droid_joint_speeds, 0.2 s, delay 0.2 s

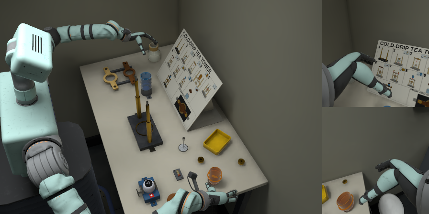R joints 20 57 1 98 65 -54 87, 591 -403 938, 49 59 -64, 77 -64 0, 81, tips 13 -10 103, 18 89 104, 3 90 105. L joints 30 75 -16 102 70 -47 100, 598 366 995, 45 -62 -64, -81 -59 0, 81, tips 13 10 103, 18 -89 104, 3 -89 105. Torso joints 222. Base. Camera 206 -866 2012, 22 63 -75, 94 -35 -1

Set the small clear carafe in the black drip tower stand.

[0.00, 0.00, 0.00, 0.00, 0.00, 0.00, 0.00, 0.00, 0.000, 0.000, 0.000, 0.000, 0.000, 0.000, 0.000, 0.000, 0.000, -0.32, -0.09, 0.09, -0.34, -0.20, 0.36, -0.15, 0.03, 0.000, 0.013, -0.002, 0.000, -0.002, 0.001, 0.000, 0.005, 0.000, 0.000, 0.000, 0.000, 0.00]
